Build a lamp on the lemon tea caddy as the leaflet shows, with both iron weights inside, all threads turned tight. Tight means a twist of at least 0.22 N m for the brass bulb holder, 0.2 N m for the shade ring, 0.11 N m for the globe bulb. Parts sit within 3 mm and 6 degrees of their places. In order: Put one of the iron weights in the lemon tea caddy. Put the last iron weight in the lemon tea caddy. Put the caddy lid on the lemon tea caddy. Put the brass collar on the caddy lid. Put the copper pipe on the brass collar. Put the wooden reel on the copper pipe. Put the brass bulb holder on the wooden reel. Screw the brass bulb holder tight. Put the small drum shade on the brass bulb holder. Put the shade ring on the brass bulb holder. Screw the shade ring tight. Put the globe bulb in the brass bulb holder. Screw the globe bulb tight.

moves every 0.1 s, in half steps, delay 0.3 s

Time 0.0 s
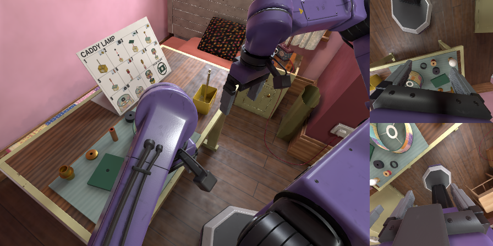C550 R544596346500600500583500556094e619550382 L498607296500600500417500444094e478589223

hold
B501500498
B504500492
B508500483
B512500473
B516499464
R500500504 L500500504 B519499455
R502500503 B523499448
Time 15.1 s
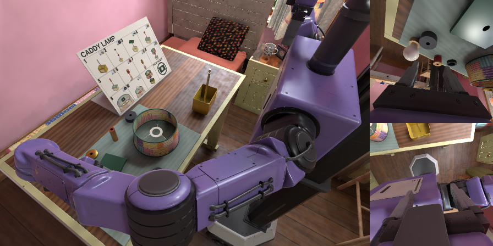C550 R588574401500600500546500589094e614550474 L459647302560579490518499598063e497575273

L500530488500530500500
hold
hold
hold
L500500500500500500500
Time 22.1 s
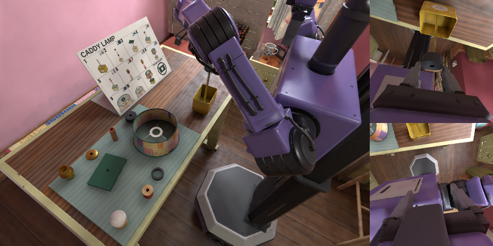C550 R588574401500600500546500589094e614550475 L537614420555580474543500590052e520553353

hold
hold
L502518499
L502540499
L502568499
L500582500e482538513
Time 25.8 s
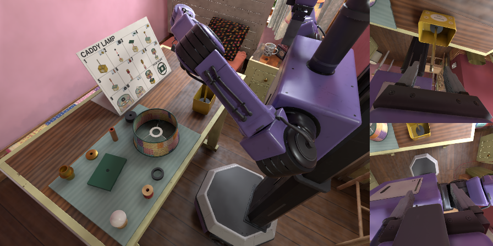C550 R588574401500600500546500589094e614550475 L533617421555580476541500591063e514559352

L346524450500434500500
L346538450500432500503
L347548452500434500500
L347556452500434500500
L349564451500436500500
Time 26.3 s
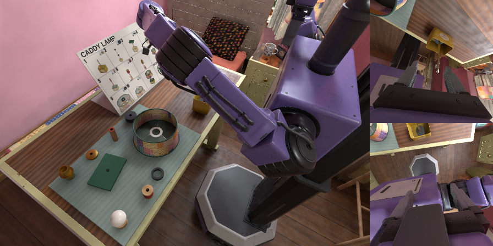C550 R588574401500600500546500589094e614550475 L505615412561579500500500600069e503557335

L350572453501438502500
L355582454501440502500
L362592457499442503503
L374606461498446501500
L392616467498454501500
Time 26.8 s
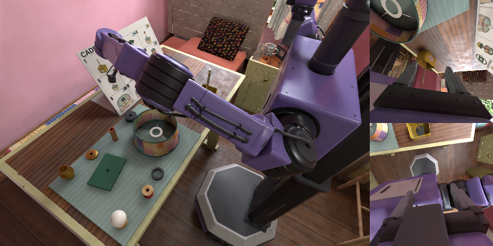C550 R588574401500600500546500589094e614550475 L474628402555579527456500590069e494565324

L421612476500466500500
L453596485501480502500
L480562494
L494532499
hold
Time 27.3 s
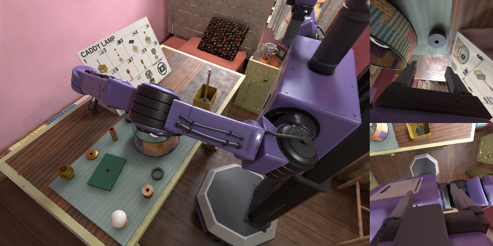C550 R588574401500600500546500589094e614550475 L453650396545579542431501572072e490579322

hold
hold
L501514502
L502528503
L504546502
L501552502
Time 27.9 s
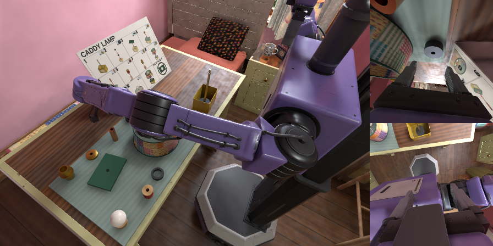C550 R588574401500600500546500589094e614550475 L452654395544579543430500572072e490582323

L500548500
L500540500
hold
L502512499
hold
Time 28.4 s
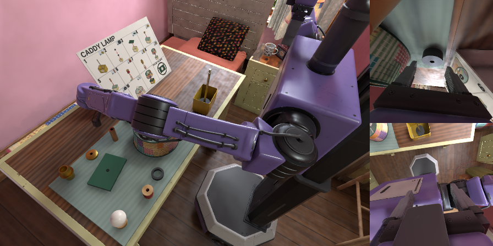C550 R588574401500600500546500589094e614549475 L453663396544579543430500572072e490588325

hold
L500500500
hold
L500500500500500500468
hold
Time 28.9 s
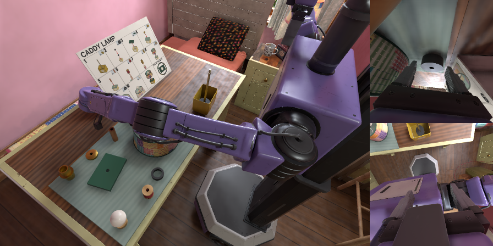C550 R588574401500600500546500589094e614550475 L453665396544579543430500572072e490588325

L500500500
hold
L501486502
L502464503
L510430512500506500500
L529396527500514500500
L553376542500524500500
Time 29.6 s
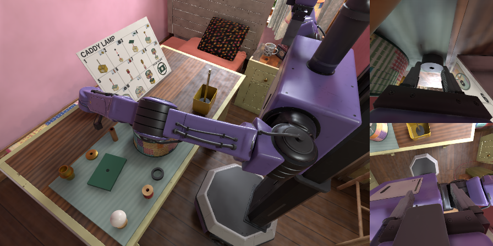C550 R588574401500600500546500589094e614550475 L453665396544579542430500572051e490587325

L574372557500534500500
L590378564500542500500
L604388567500548500500
L613396564500550500500
L623402560500552500500
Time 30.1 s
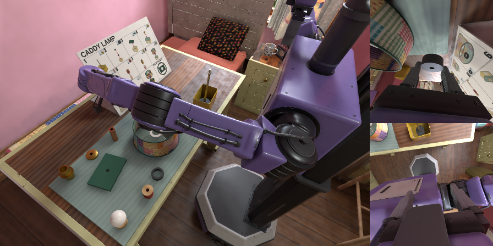C550 R588574401500600500546500589094e614549475 L461644403548580536440500580051e492575328

R502500499 L628408554499556498500
L634412548499558498500
L639418540499558498500
L642422534502558499500
L648430525502560499500
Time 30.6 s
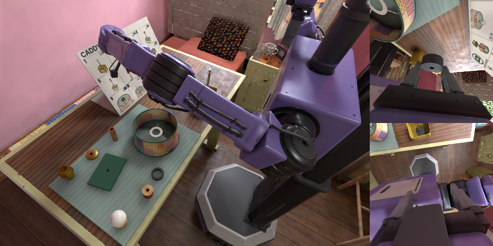C550 R588574401500600500546500589094e614549474 L484624415558580516473500596051e500566339

L651436518502560499500
L655448509499560498500
L655462499499560498500
L637488492499552498500
L602514490499540498500
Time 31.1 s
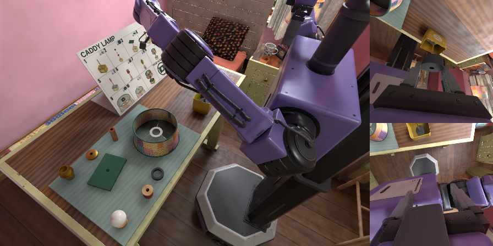C550 R588574401500600500546500589094e614549475 L514609421560580492514500599051e510559348

L563526491500524500500
L529522494
L510510496502504499500
hold
hold
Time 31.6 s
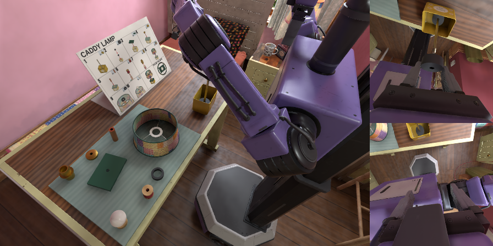C550 R588574401500600500546500589094e614550475 L536609420554580474543501590051e516556352

hold
hold
L502504499
L503508498
L503512498
L502512499
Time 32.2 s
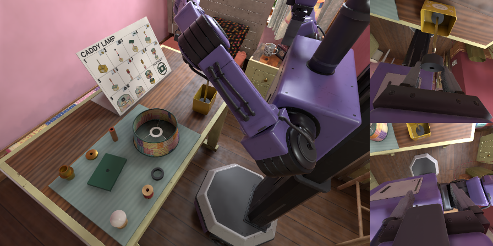C550 R588574401500600500546500589094e614549475 L537610420555580474543500590051e515556351

L502512499
L502512499
L502512499
L500512500
L500512500
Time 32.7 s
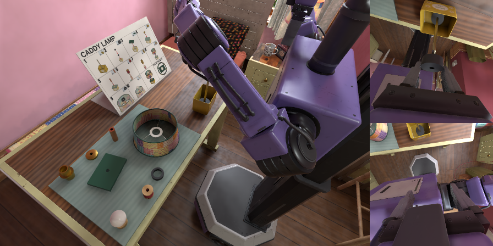C550 R588574401500600500546500589094e614550475 L537613420555580474543500590051e515557351

L500514500
L500514500
L499512498
L499508498
hold
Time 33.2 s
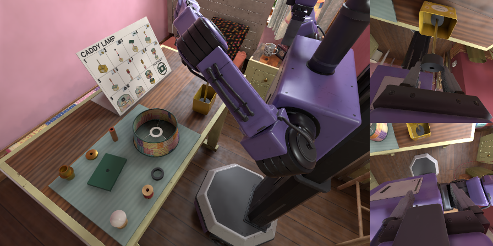C550 R588574401500600500546500589094e614549475 L538615420555580474543500590051e514558352

L500500500
hold
hold
L500516500
L500538500
L502564499
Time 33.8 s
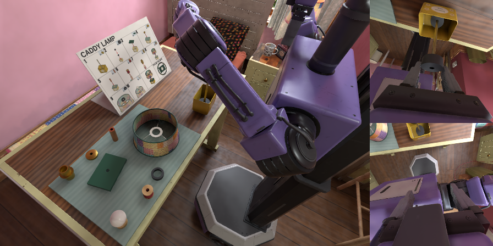C550 R588574401500600500546500589094e614550475 L537617420555580474543500590051e514558352

L502578499
L501586497
L499588498
L500588500
L500590500
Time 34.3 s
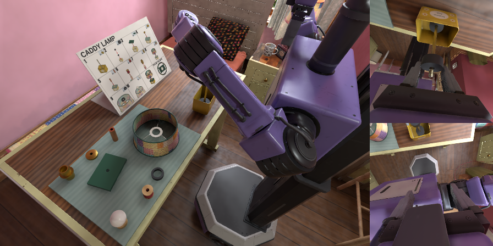C550 R588574401500600500546500589094e614549475 L537629420555579474543500590051e513563354

L500590500
L500590500
L500584500
L500576500
L502560499
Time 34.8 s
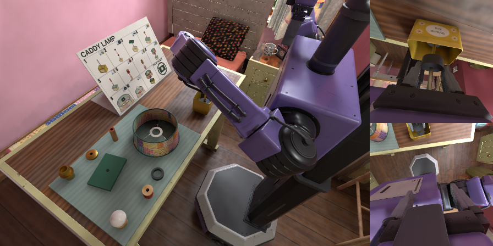C550 R588574401500600500546500589094e614549475 L537648420555579474543500590051e511573357

L501542497
L500524500
hold
L500502500
hold
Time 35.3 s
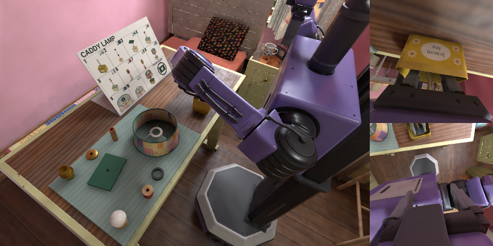C550 R588574401500600500546500589094e614549474 L537660420555580474543500590051e512580359

hold
L502500499500500500511
hold
hold
hold
L497484499
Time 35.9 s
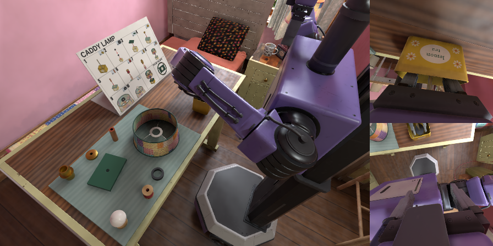C550 R588574401500600500546500589094e614549475 L538661420555580474543500590062e512580359

L496454500
L492412503
L490374504
L489350505
L490336506
L489332505
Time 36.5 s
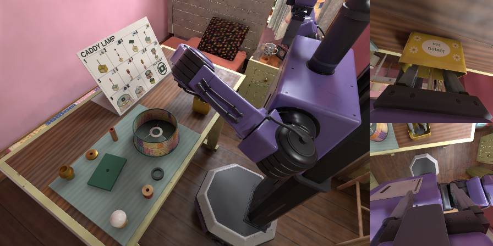C550 R588574401500600500546500589094e614550475 L537653420555580474543500590062e511574357

L489330502
L487332494498496501500
L480332484498490501500
L470336471499484503503
L460342459502480503500
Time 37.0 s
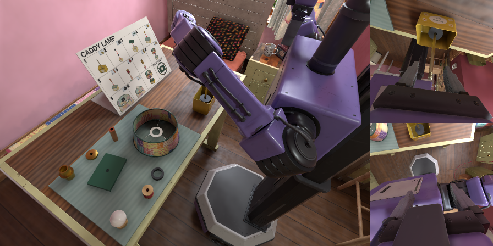C550 R588574401500600500546500589094e614550475 L535619421554580475543499590062e514559353

L451348448502474503500
L443356436501470506500
L435364430500466507504
L428372423501462509500
L419382416501458509500
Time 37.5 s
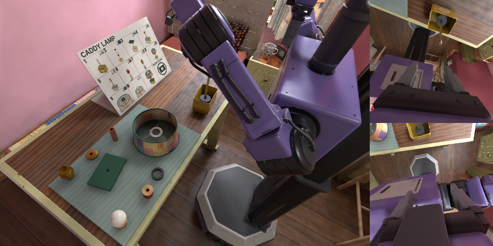C550 R588574401500600500546500589094e614550475 L528587414555582483531499595065e515545340

L414390408500454512500
L407404400499450513505
L400416393499448513500
L392434388497444514503
L387452384497442514500
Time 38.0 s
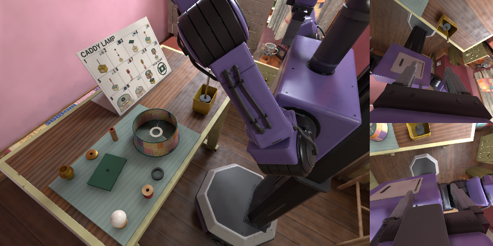C550 R588574401500600500546500589094e614550475 L512562398552586499503500600074e515536322

L384472379494440513503
L382492376494440513500
L382514376492440514503
L385536376491442513500
L389558381490444514503
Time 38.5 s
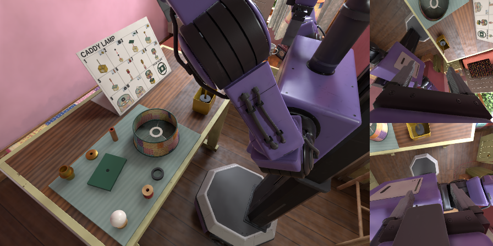C550 R588574401500600500546500589094e614550475 L490550375540590516464500593080e515533303

L394578387490446511500
L401594395490448511500e486542414
L407608400489452509500
L416620408491456508504
L423630416490462506500
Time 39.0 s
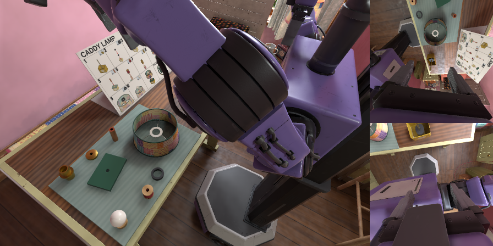C550 R588574401500600500546500589094e614550475 L468560351524594524430500571086e514538285

L432638425492466505500
L439644432492468505500
L446648440493472504500e484562449
L453654447493474504500e484564456
L459658453495478503503
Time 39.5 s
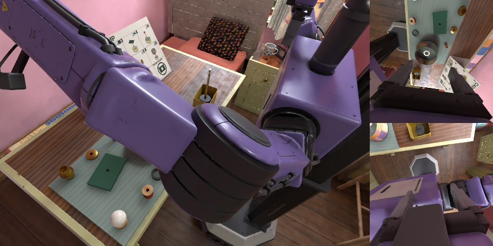C550 R588574401500600500546500589094e614550475 L451585333513596523412500548090e511549272

L466662460495482503500
L472662466497484502500
L476664473497488502500
L482666478498490501500
L486664485498492501500e473554503
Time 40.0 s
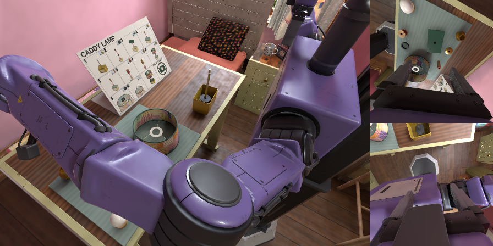C550 R588574401500600500546500589094e614550475 L442617323507597521405500533093e507561265

L491650489
L496624493
L498586497
L500546500
hold
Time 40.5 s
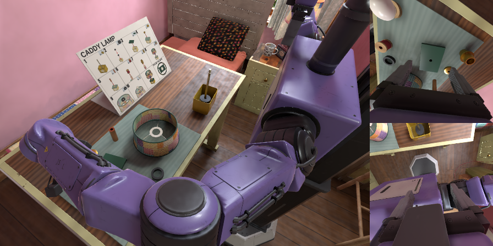C550 R588574401500600500546500589094e614549475 L438650319506598520404501527093e502571266

hold
L500500500
hold
L500502500
L501514502
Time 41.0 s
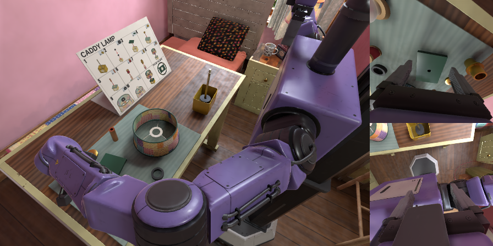C550 R588574401500600500546500589094e614549475 L438658319506598520404500526093e501573267

L501528502
L501542502
L500550500
L500546500
L500538500
L500522500
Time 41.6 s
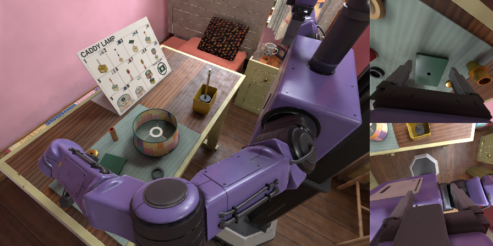C550 R588574401500600500546500589094e614549475 L438664319506598520404500526093e500574268

hold
hold
hold
L501500502500500500480
hold
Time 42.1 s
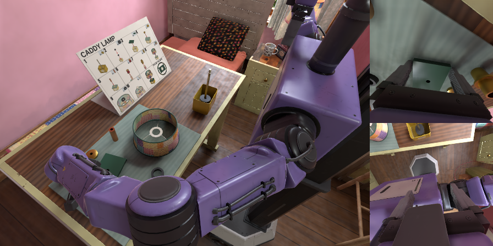C550 R588574401500600500546500589094e614549475 L438669319506598520404500526093e499576269

hold
L500500500
L500496500
L500474500
L504446502
L512404511
L524372523e531460474
